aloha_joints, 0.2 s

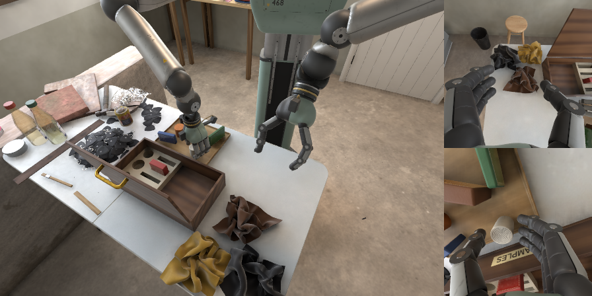R joints 84 52 -122 110 -55 -15 91, 417 -287 48, 0 1 -100, 61 79 1, 58, tips 0 -68 145, 23 8 147, 0 8 147, -23 8 146. L joints 106 22 -117 117 -47 -39 -115, 583 -3 279, 66 -27 -70, -37 -93 0, 79, tips 0 49 145, 23 -48 146, 0 -47 147, -23 -48 146. Torso joints 782. Base. Camera 978 -32 729, -65 -18 -74, -22 97 -4
[1.852, 0.384, -2.047, 2.050, -0.818, -0.675, -2.006, 0.63, 0.000, 0.049, 0.145, 0.023, -0.048, 0.146, 0.000, -0.047, 0.147, -0.023, -0.048, 0.146, 1.471, 0.912, -2.132, 1.919, -0.968, -0.267, 1.593, 0.46, 0.000, -0.068, 0.145, 0.023, 0.008, 0.147, 0.000, 0.008, 0.147, -0.023, 0.008, 0.146, 0.782, 0.000, 0.000, 0.000]

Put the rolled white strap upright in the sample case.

[1.853, 0.384, -2.047, 2.050, -0.818, -0.675, -2.006, 0.63, 0.000, 0.049, 0.145, 0.023, -0.047, 0.147, 0.000, -0.048, 0.147, -0.023, -0.048, 0.146, 1.471, 0.913, -2.132, 1.920, -0.968, -0.267, 1.594, 0.37, 0.000, -0.060, 0.146, 0.023, 0.001, 0.144, 0.000, 0.002, 0.144, -0.023, 0.001, 0.143, 0.782, 0.000, 0.000, 0.000]
